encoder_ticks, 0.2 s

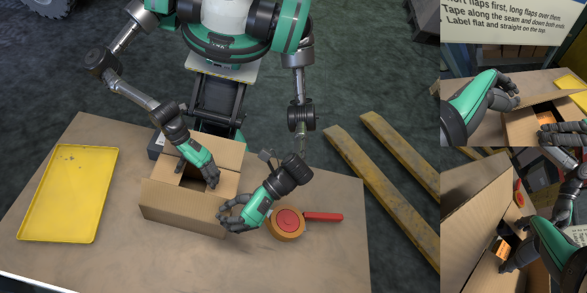R joints 66 29 -66 100 -114 60 145, 504 45 134, 35 0 -94, -1 100 0, 96, tips 16 -12 123, 21 108 123, 4 106 126, -13 107 122, -28 103 103. L joints 37 22 -7 91 56 -70 28, 615 151 186, 2 -72 -70, -100 -2 -1, 5, tips 16 -38 123, 21 -58 126, 4 -58 125, -13 -59 121, -28 -61 109. Torso joints 254. Base. Camera 881 155 875, -56 -8 -83, -25 96 8
2799,2373,1297,3189,756,2735,3703,96,16,-12,123,21,108,123,4,106,126,-13,107,122,-28,103,103,2473,2303,1964,3086,2684,1250,2370,5,16,-38,123,21,-58,126,4,-58,125,-13,-59,121,-28,-61,109,254,0,0,2048

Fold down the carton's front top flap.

2797,2375,1297,3186,759,2734,3699,96,17,-12,123,21,105,124,4,106,126,-13,107,122,-28,104,103,2396,2316,1981,3158,2689,1258,2377,9,17,-34,124,21,-58,125,4,-57,125,-13,-59,121,-28,-61,109,254,0,0,2048
